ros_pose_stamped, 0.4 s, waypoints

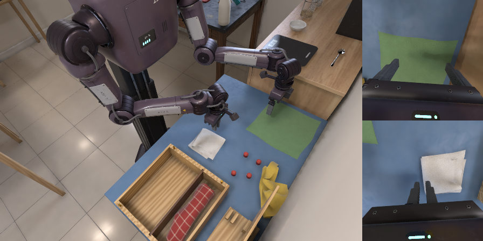R 334 73 73, 0 0 -100, 4 -100 0, 13. L 486 322 95, -1 2 -100, -1 100 2, 108. Base. Camera 648 -397 901, -45 39 -80, 75 65 -10
right_pose: {position: {x: 0.3339, y: 0.0734, z: 0.0731}, orientation: {x: 1.000, y: 0.018, z: 0.001, w: 0.002}}
right_gripper: {position: 0.0133}
left_pose: {position: {x: 0.4860, y: 0.3225, z: 0.0952}, orientation: {x: 0.004, y: -1.000, z: -0.008, w: 0.004}}
left_gripper: {position: 0.1081}
base: {forward: 0.0000, left: 0.0000, turn_left: 0.000}

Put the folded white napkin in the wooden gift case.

right_pose: {position: {x: 0.3343, y: 0.0570, z: 0.0377}, orientation: {x: 1.000, y: 0.027, z: -0.001, w: -0.002}}
right_gripper: {position: 0.0463}
left_pose: {position: {x: 0.4859, y: 0.3215, z: 0.0955}, orientation: {x: 0.004, y: -1.000, z: -0.008, w: 0.005}}
base: {forward: 0.0000, left: -0.0001, turn_left: 0.000}
